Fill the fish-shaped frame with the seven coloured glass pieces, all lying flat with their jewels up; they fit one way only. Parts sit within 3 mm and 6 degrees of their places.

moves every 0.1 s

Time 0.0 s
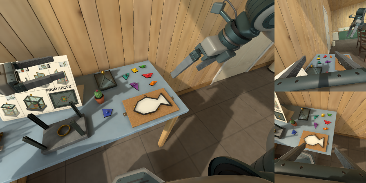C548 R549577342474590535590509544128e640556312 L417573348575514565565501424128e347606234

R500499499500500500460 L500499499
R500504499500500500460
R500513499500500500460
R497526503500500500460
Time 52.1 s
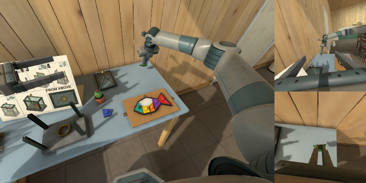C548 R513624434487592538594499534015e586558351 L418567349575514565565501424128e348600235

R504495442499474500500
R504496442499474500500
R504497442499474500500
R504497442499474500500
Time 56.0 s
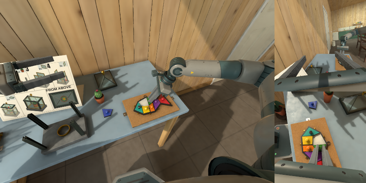C548 R518643357461592502503499600015e624570328 L417573348575514565565501424128e347606234

R500499499500499500513
hold
hold
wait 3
R500493499
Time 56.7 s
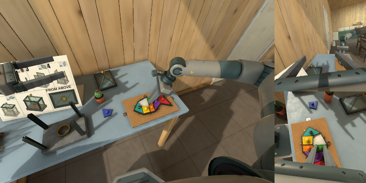C548 R518643357461592501502500600028e624570328 L417573348575514565565501424128e347606234

R500485499
R496473498500499500500
R489466496500497500500
R472467491500494500500e479486519
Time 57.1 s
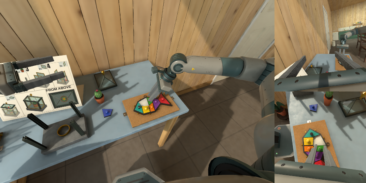C548 R517636357461592501501499600028e623568329 L417573348575514565565501424128e347606234

R456473486500491499500
R444482482500489499500
R438488480500488499500
R436493480500488499500
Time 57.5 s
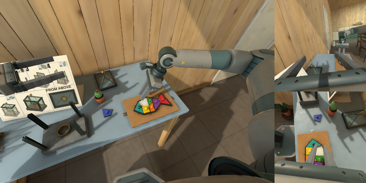C548 R502630352462593497491500600028e610565338 L417573348575514565565501424128e347606234

R436495479500488499500e436501531
R436498480500488499500e434501528
R436500479500488500500e432501524
R436503480500488500500
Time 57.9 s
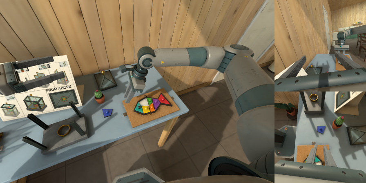C548 R482623348464593492477500597028e591559350 L418567350575514565566501424128e348600235

R437505480500488500500
R442510481500488500500
R448515483501490500500
R461521487501492500500
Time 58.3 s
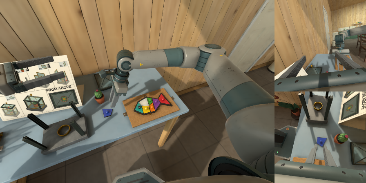C548 R463626342466593487465501594028e571562354 L418567350575514565566501424128e349600235

R473525490501494500500
R485524494
R493522497
R497520498
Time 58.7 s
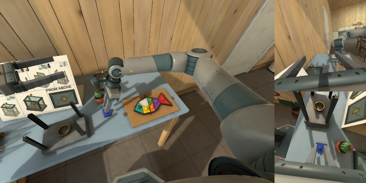C548 R456633340468593486460500592028e562567354 L418567350575514565565501424128e349600235

R500520499
R501517500
R501514500
R501508500
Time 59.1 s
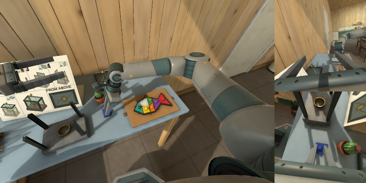C548 R455640340467593486460500592028e562570353 L418567350575514565565501424128e349600235

R501504499
R501502499
hold
hold
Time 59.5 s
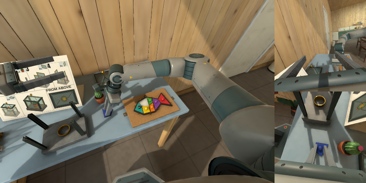C548 R455641340467593486460500592028e562571353 L418567350575514565565501424128e349600235

hold
R501499499500500500472
hold
hold
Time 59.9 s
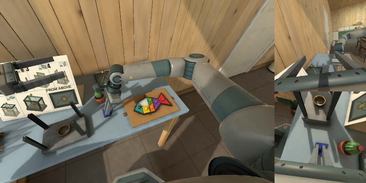C548 R455641340467593486460500592014e562571353 L418567350575514565565501424128e349600235

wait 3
R501492499
R501484500
R503471500500502500500
R507462502500505500500
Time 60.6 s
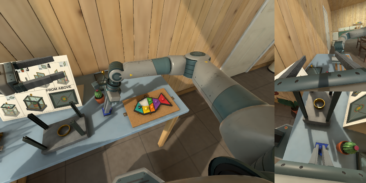C548 R456636340467593486461500592014e562569353 L418567350575514565565501424128e349600235

R516460504500512500500e517476503
R525465506500518500500e529476502
R532474508500523500500
R535482509500524500500
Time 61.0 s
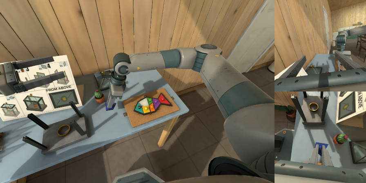C548 R463626342465593493479500598014e570562354 L418567350575514565565501424128e349600235

R536488510499525500500
R536491510500525500500
R537494510500525500500
R537496510500525500500
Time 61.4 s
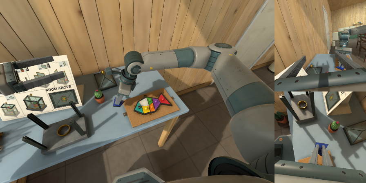C548 R474623345464593503507500600014e581560352 L418567350575514565565501424128e348600235

R537497510500525500500
R537498510500526500500
R538499510500526500500
R537500510500526500500e528499490
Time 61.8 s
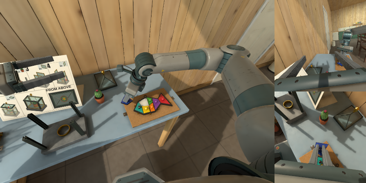C548 R485622349466593512534500594014e591560349 L418567350575514565565501424128e348600235

R537500510500525500500
R537501510500525500500
R537502510500525500500
R536504510500525499500
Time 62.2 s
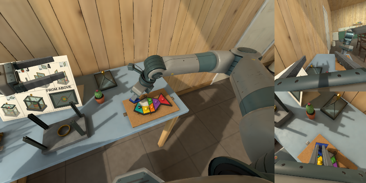C548 R497624352471593521559500581014e600561346 L418567350575514565565501424128e348600235

R534505509500524499500
R531508508500522499500
R527512507500519500500
R522516505500516500500
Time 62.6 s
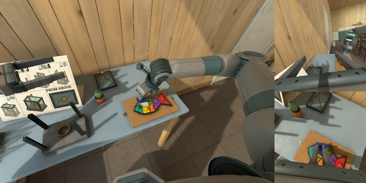C548 R506626355477594527576500565014e606563343 L418567350575514565565501424128e348600235

R515518504500511500500e506509495
R509519501
R504516501501503500500
R502513499
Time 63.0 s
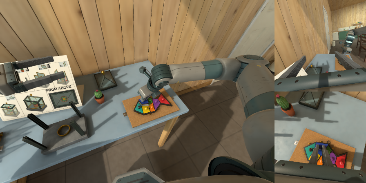C548 R509632356479594529581500559014e608566341 L418567350575514565565501424128e348600235

R501509499
R501506499
hold
hold
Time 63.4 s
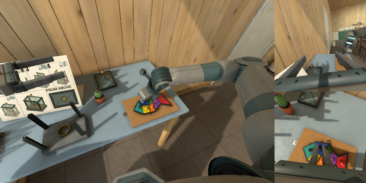C548 R508641354479593529581500558014e607574339 L417573348575514565565501424128e347606234

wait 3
R501500500
hold
R501501500
hold
hold
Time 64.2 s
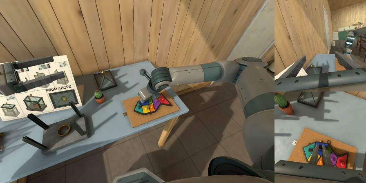C548 R508641354479593529581500558014e607574339 L417573348575514565565501424128e347606234

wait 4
R501500499
R501501499
R501502499
R500503499
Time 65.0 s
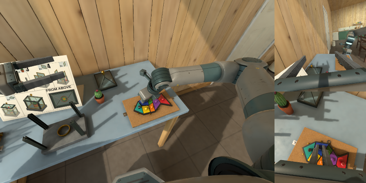C548 R509642354479593529581500558014e607574338 L417573348575514565565501424128e347606234

R500504499
R500504499
hold
hold
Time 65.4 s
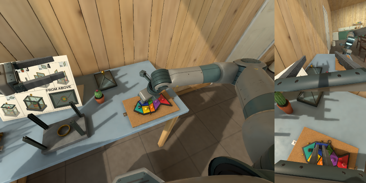C548 R509637356479593529581500559014e608569340 L418567350575514565565501424128e348600235

R501500499
hold
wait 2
R500499500500500500514
hold
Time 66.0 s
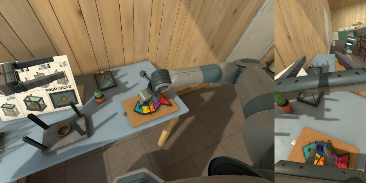C548 R508643354479593529581500558028e607575338 L417573348575514565565501424128e347606234

hold
R501500499
hold
hold
R501499499
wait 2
R501491499
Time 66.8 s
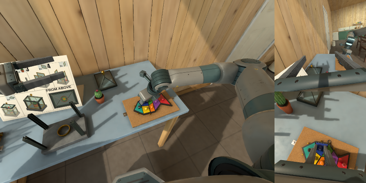C548 R508643354479593529581500558028e607575338 L417573348575514565565501424128e347606234

R502481500
R505467501
R510456502e510472500
R522451504e522467493
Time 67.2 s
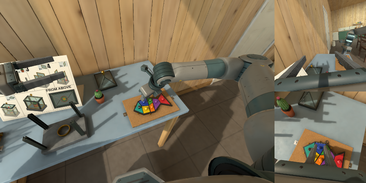C548 R511627356479593529581500559028e609565341 L418567350575514565565501424128e348600235

R533451507e533467485
R540458508e538470479
R539465508
R531472506
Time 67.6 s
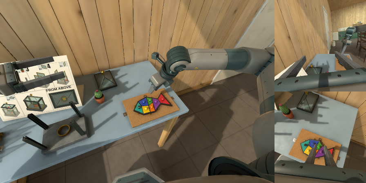C548 R521620357479593529581500558028e619561333 L417573348575514565565501424128e347606234

R521478504
R511486502
R505492501
hold
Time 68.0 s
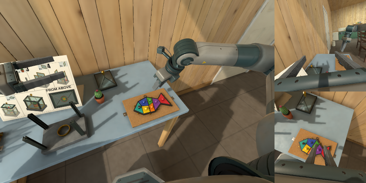C548 R525616358479593529581500559028e624558330 L417573348575514565565501424128e347606234

hold
hold
hold
hold
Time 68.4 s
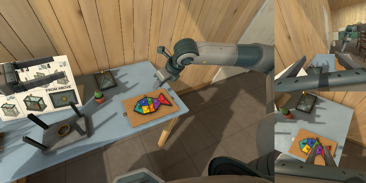C548 R525616358479593529581500558028e624557330 L417573348575514565565501424128e347606234

hold
hold
hold
hold
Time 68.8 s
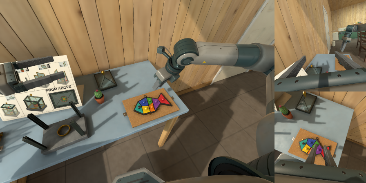C548 R525616358479593529581500558028e624557330 L417573348575514565565501424128e347606234

done
